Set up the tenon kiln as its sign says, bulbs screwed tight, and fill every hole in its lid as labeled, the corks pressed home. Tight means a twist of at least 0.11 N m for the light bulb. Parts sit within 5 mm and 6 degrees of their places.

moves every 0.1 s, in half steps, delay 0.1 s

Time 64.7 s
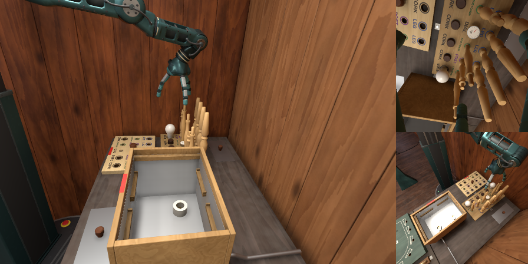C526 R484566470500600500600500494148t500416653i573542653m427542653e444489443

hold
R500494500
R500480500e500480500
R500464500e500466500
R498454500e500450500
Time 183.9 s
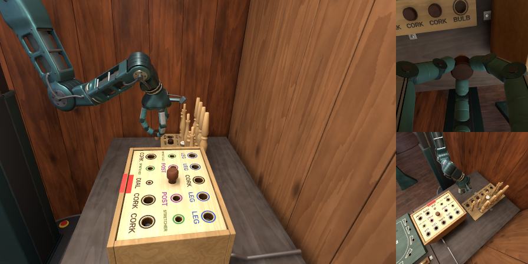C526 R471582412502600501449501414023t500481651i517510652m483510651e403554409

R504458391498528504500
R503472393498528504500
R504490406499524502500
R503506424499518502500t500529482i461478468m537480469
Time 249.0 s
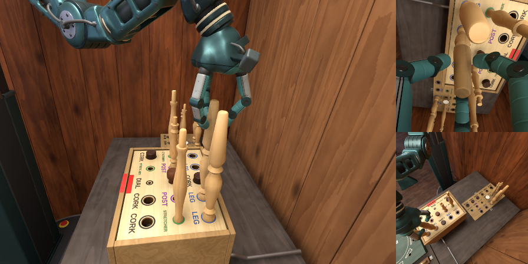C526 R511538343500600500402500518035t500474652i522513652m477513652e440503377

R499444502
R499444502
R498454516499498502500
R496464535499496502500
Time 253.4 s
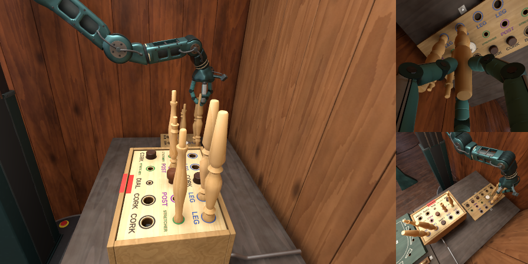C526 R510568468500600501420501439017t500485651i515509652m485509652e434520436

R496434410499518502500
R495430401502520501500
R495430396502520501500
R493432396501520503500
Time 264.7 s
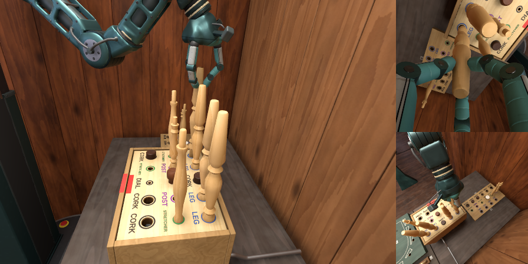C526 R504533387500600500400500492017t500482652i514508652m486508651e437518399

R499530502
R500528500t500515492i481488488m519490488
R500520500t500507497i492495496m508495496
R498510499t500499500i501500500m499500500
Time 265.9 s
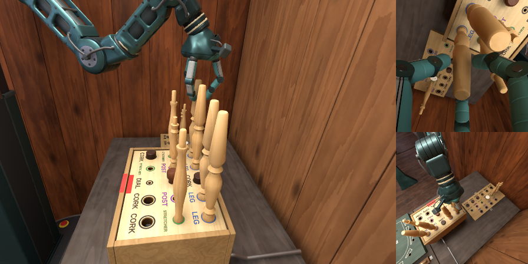C526 R504540387500600500400500492035t500474652i522513652m478513652e435521399

R500472500
R500456500
R500446500
R500444504
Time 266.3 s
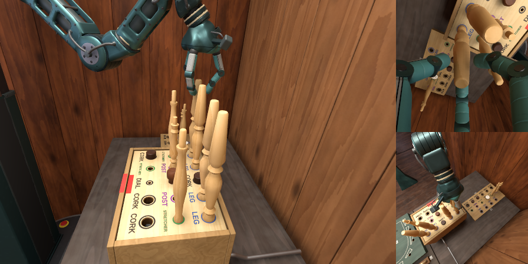C526 R503533387500600500400500492036t500474652i522513652m477513652e438517398

R498448510499496502500
R493460527499488502500t500504500i496498500m503498500
R488472549500478500500
R486496572502468501500t500504500m503498500
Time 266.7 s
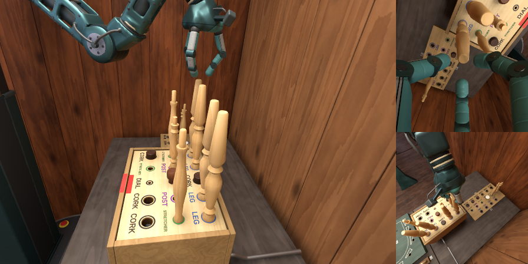C526 R503523392500600499401500486032t500476652i521512652m479512652e442513400

R487518585501460503500t500503499i496498499m504498499
R487540596502454501500t500500501i500500501m500500501
R488554603502448501500t500502499i496498499m503498499
R489560606504446502500t500509496i488493494m511493494
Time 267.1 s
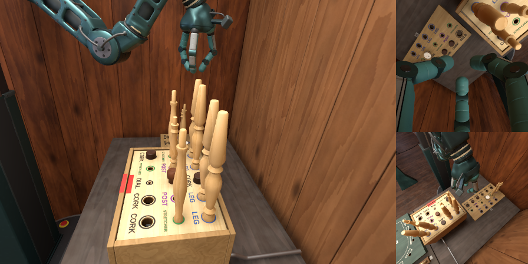C526 R500528411499600500410499456026t500478652i518510652m481511652e439519409

R490560604504446500500t500500501i501500500m500500501
R490560604504446500500t500497502m497502502
R489560606504446500500
R489560606503446499500
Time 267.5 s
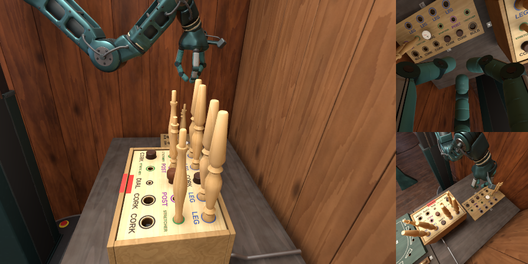C526 R497541434499600501436500423023t500479652i517510652m483510652e434524418

R487562605503446499500
R488562603505446498500
R490560604505446498500
R490560604503446497500
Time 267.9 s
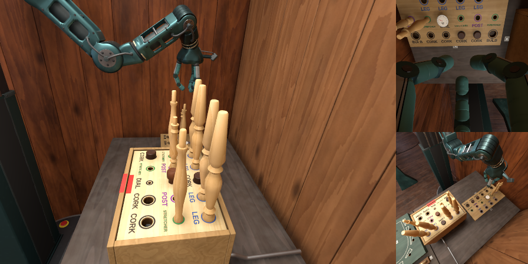C526 R495555457499600503472502404026t500479653i518511652m482510652e432525428

R490560604503446497500
R490560599504450500500
R491558591505454498500
R494558567503466497500
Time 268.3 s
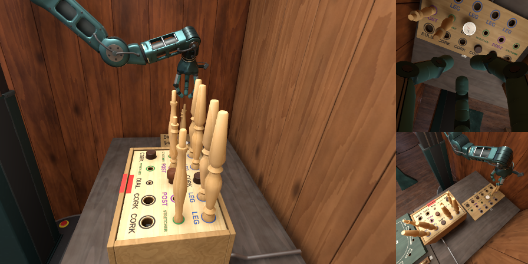C526 R492568479498600504511504401026t500479653i518511652m482510652e435519438

R495556539501480498500t500502500i499500500m501500500
R498552516501490498500t500506500i496498500m504498500
R500546504
R501532498t500506500i496498500m504498500
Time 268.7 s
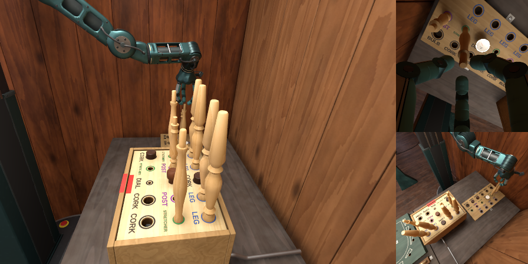C526 R491580487498600505525505403021t500482653i517510652m484509652e437515442

R501516498t500506500i496498500m504498500
R501506498t500506500i496498500m504498500
R500502500t500506500i496498500m504498500
Ri496497500m505497500
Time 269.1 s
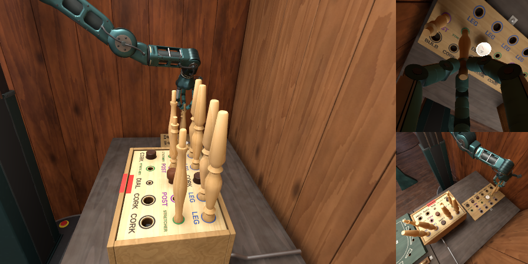C526 R492583487499600505525505403010t500489653i513507653m488507653e437515441

Rt500506497i493496496m507496496
Rt500512492i484491489m516491489
R500490500t500519488i476486482m524486482
R500472500
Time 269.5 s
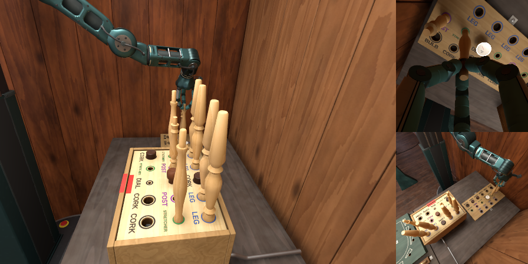C526 R491583487499600505525505403006t500491652i511506652m489506652e437515441

R501458498t500517490
R497452492500502500500
R493446475501512503500
R486442455501522503500
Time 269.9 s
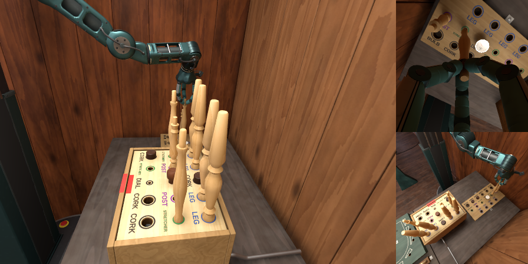C526 R491574486499600505523505403005t500492652i511506652m489506652e434519439

R479438431501534503500
R474438410499544502500
R474442394499548502500
R476446391500550500500
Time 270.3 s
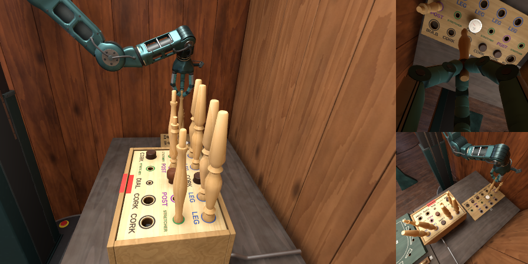C526 R487561470500600506496506400005t500492652i511506652m489506652e426529429

R479448388498552499500
R479450388498552499500
R479450388501552498500
R480450386503552497500
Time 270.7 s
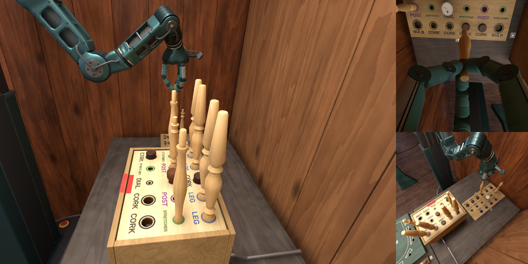C526 R482550445503600506459507409005t500492652i511506652m489506652e421534419

R478450385503552497500
R478450385505552498500
R480452386508550497500
R480452386509550493500t500516490i477488483m523488483
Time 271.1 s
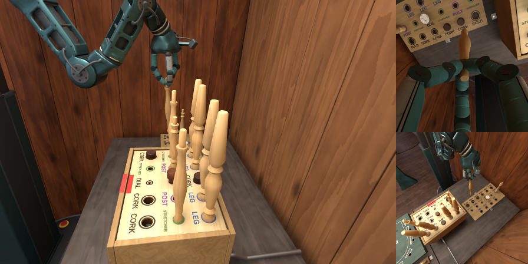C526 R477539421509599509428512432005t500492652i511506652m489506652e419535407

R478452385511550494500i476488483m523488483
R476454384513548495500i477488484m523488484
R478462385510546496500i477488484m523488484
R481476388507542499500i477488484m523488484
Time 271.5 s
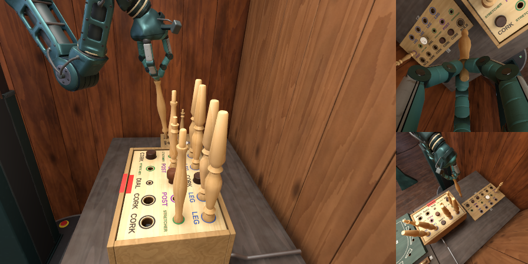C526 R472529396518597513409522464005t500492652i511506652m490506652e417534394

R495486401500540504500i476488484m523488484
R513494415492538510500i476488484m523488484
R522504431489536515500i476488484m524488484
R522510446487536521500i476488484m524489484
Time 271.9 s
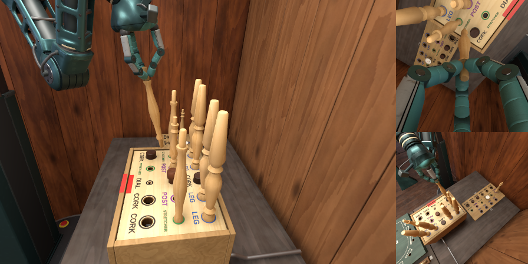C526 R472526375517598507402518493005t500492652i511506652m490506652e419530386

R514514465490528520500i476488484m524489484
R504516484492514514500i476488483m524489483
R498512495495506507500i476488483m524489483
R498506499i476488483m524489483
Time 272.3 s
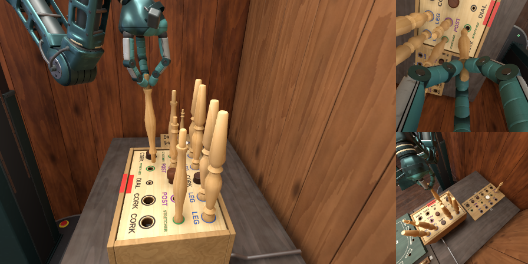C526 R474529368505600500401505509005t500492652i511506652m490506652e422528388

Ri476488484m524489484
Ri476488484m524489484
Ri476488483m524489483
Ri476488483m524489483
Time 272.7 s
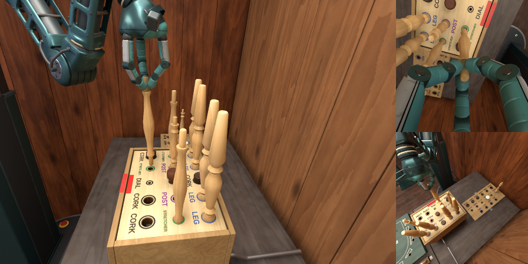C526 R474530368505600499401505509005t500492652i511506652m490506652e422528388

Ri476488483m524489483
R497508501i476488484m524489484
R496516500501500503500i476488484m524489484
R498518499i476488483m524489483
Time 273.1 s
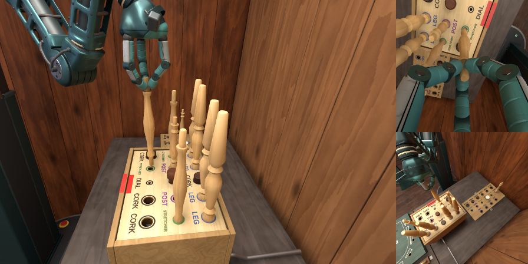C526 R474531368505600499401505509005t500492652i511506652m490506652e421529388

R500522500500500500500i476489483m524489483
R500528500i476489483m524489483
R500530500i476489483m524489483
R500530500t500515491i476489484m524490484
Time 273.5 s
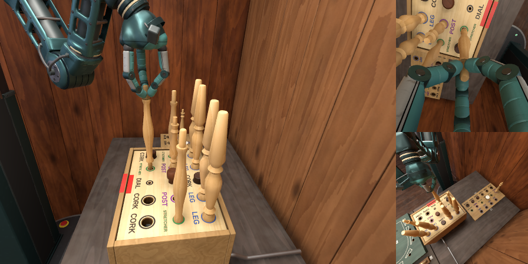C526 R474536368505600500401505509005t500492652i511506652m490506652e418532390

R500526500t500510494i483492490m517493490
R500516500t500502499i496498498m504498498
R500508500t500499500i501500500m499500500
Rt500499500i501501500m499501500
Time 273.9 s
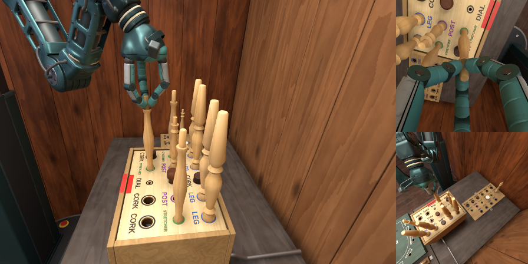C526 R474541368505600500401505509007t500491652i512507652m489507652e416534391

Rt500499500i501501500m499501500
Rt500498500i502501500m498501500
Rt500491500i506503500m494503500
Rt500490500i507504500m493504500
R500494500i504502500m496502500
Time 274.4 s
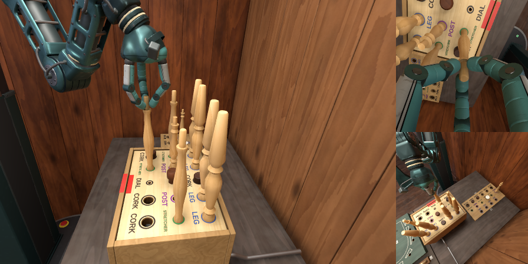C526 R474541368505600500401505509018t500485652i516509652m484509652e416534391

R500480500
R499466502
R498458506t500499500
R494464515499498497500t500495500i503502500m496502500
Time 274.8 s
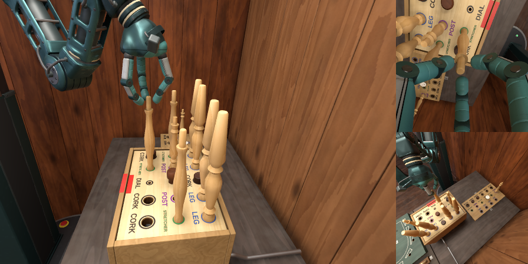C526 R473536368505600500401505509026t500479652i519511652m482511652e419531390

R486480533498496495500t500490500i508505500m491505500
R479502556499492493500t500487500i511506500m489506500
R480528580498484495500
R487550596498478499500
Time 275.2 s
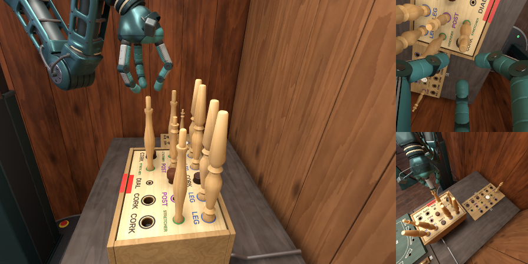C526 R471534377509600498401509505047t500468652i527516652m473516652e415535396

R502564600499476502500
R517572600498476504500
R527576598500474504500
R530578596500474504500
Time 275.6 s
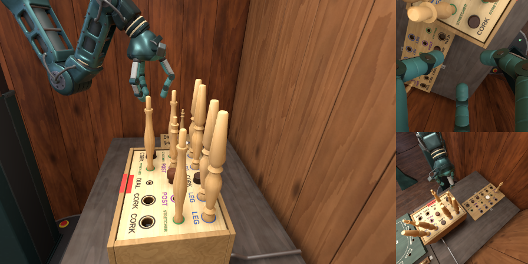C526 R472548399507600498401507486053t500465652i530517652m470517652e407541408

R530576596500476504500
R531576597501476503500
R531578597501476503500
R532578597499476502500
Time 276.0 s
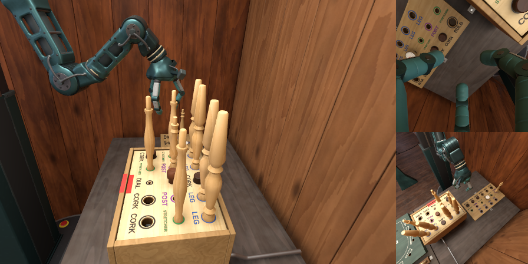C526 R478565420504600499405503468053t500465652i530517652m470517652e403543416

R532576597500476500500
R532574595502476501500
R532576595504474502500
R532576595502474501500
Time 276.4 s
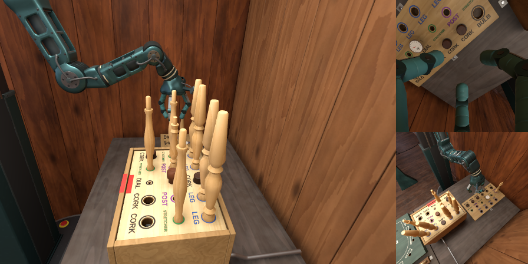C526 R485582441502600499413501451053t500465652i530517652m470517652e407541422

R534576596502476501500
R533572594502478501500
R529564581502480501500
R524552568502482501500
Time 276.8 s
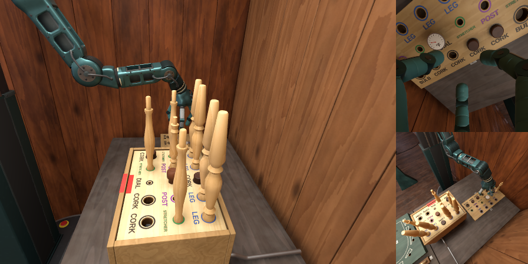C526 R491598461500600499423499436053t500465652i530517652m470517652e417535430

R518534546503488499500
R512520529503494499500
R505510513
hold
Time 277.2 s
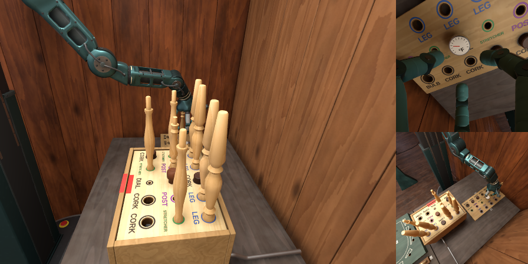C526 R494605471499600500429499430053t500465652i530517652m470517652e423530435

hold
hold
R501502498
R500512500e500512500
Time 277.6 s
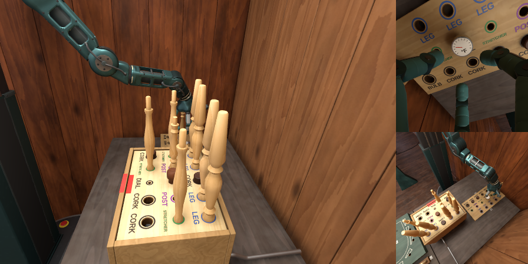C526 R494606471500600500428500430053t500465652i530517652m470517652e423530434

R500528500e500530500
R500542500e502540501
R500546500e502540501
R502538501e500540500
